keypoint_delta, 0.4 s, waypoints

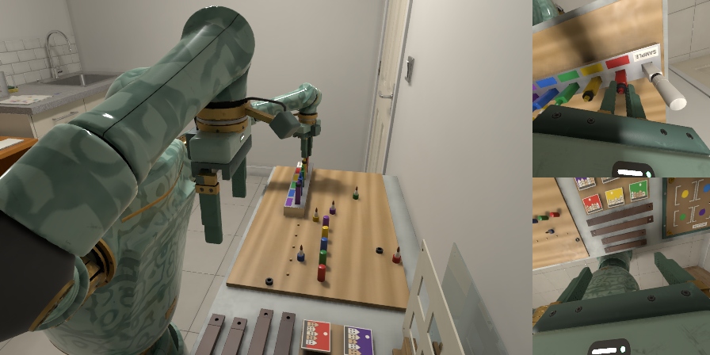R -55 249 416, 0 100 0, -19 0 -98, 110. L 145 472 1182, 1 100 -1, 65 0 76, 17. Base. Camera 590, 0 43 90, 100 1 0

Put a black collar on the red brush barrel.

R500500500499500499499500499 L500500500514501516487501484 B500500500
